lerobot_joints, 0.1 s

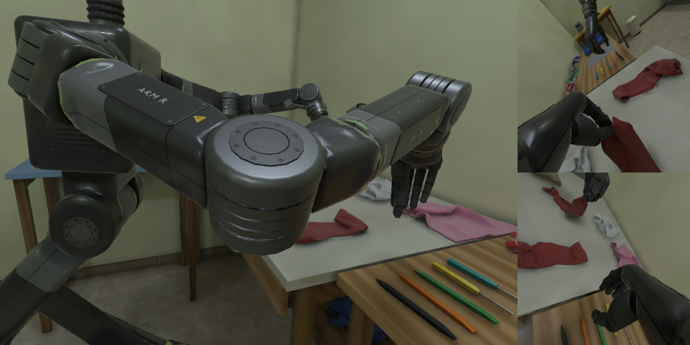R joints 69 40 -54 81 84 -72 -26, 570 -180 942, 0 0 -100, 53 85 0, 37, tips 15 21 124, 21 73 125, 4 73 125, -12 73 122, -28 75 109. L joints 73 45 -62 78 103 -69 -46, 558 198 948, 3 -9 -100, -32 94 -10, 0, tips 16 -40 125, 22 -53 126, 8 -50 127, -13 -47 121, -27 -48 109. Torso joints 280. Base. Camera 235 -663 1139, 13 96 -26, 99 -12 4
{"right_j1.pos": 69.0, "right_j2.pos": 39.9, "right_j3.pos": -54.4, "right_j4.pos": 81.4, "right_j5.pos": 84.1, "right_j6.pos": -72.0, "right_j7.pos": -25.5, "right_grip.pos": 39, "right_thumb_x.pos": 15.3, "right_thumb_y.pos": 20.8, "right_thumb_z.pos": 124.1, "right_index_x.pos": 21.0, "right_index_y.pos": 72.9, "right_index_z.pos": 124.9, "right_middle_x.pos": 4.0, "right_middle_y.pos": 72.6, "right_middle_z.pos": 124.8, "right_ring_x.pos": -12.3, "right_ring_y.pos": 72.8, "right_ring_z.pos": 121.6, "right_little_x.pos": -27.5, "right_little_y.pos": 75.1, "right_little_z.pos": 109.0, "left_j1.pos": 73.1, "left_j2.pos": 44.9, "left_j3.pos": -61.7, "left_j4.pos": 77.8, "left_j5.pos": 102.8, "left_j6.pos": -69.3, "left_j7.pos": -46.2, "left_grip.pos": 0, "left_thumb_x.pos": 16.2, "left_thumb_y.pos": -39.8, "left_thumb_z.pos": 125.1, "left_index_x.pos": 22.1, "left_index_y.pos": -53.0, "left_index_z.pos": 126.5, "left_middle_x.pos": 8.2, "left_middle_y.pos": -49.7, "left_middle_z.pos": 126.5, "left_ring_x.pos": -12.8, "left_ring_y.pos": -47.2, "left_ring_z.pos": 121.2, "left_little_x.pos": -27.2, "left_little_y.pos": -48.4, "left_little_z.pos": 109.3, "t1.pos": 280.2, "forward.pos": 0.0, "left.pos": 0.0, "turn_left.pos": 0.0}

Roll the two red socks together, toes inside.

{"right_j1.pos": 69.0, "right_j2.pos": 39.8, "right_j3.pos": -54.5, "right_j4.pos": 81.4, "right_j5.pos": 84.0, "right_j6.pos": -72.0, "right_j7.pos": -25.5, "right_grip.pos": 39, "right_thumb_x.pos": 15.3, "right_thumb_y.pos": 20.9, "right_thumb_z.pos": 124.1, "right_index_x.pos": 21.0, "right_index_y.pos": 73.0, "right_index_z.pos": 124.9, "right_middle_x.pos": 4.4, "right_middle_y.pos": 71.8, "right_middle_z.pos": 124.6, "right_ring_x.pos": -12.0, "right_ring_y.pos": 72.3, "right_ring_z.pos": 121.2, "right_little_x.pos": -27.3, "right_little_y.pos": 75.5, "right_little_z.pos": 109.4, "left_j1.pos": 74.1, "left_j2.pos": 49.4, "left_j3.pos": -59.7, "left_j4.pos": 82.5, "left_j5.pos": 103.4, "left_j6.pos": -69.8, "left_j7.pos": -41.3, "left_grip.pos": 0, "left_thumb_x.pos": 19.6, "left_thumb_y.pos": -75.0, "left_thumb_z.pos": 107.3, "left_index_x.pos": 18.9, "left_index_y.pos": -30.8, "left_index_z.pos": 116.4, "left_middle_x.pos": 5.2, "left_middle_y.pos": -38.6, "left_middle_z.pos": 120.6, "left_ring_x.pos": -12.8, "left_ring_y.pos": -47.0, "left_ring_z.pos": 121.1, "left_little_x.pos": -27.1, "left_little_y.pos": -48.4, "left_little_z.pos": 109.3, "t1.pos": 280.2, "forward.pos": -0.2, "left.pos": 0.1, "turn_left.pos": 0.0}
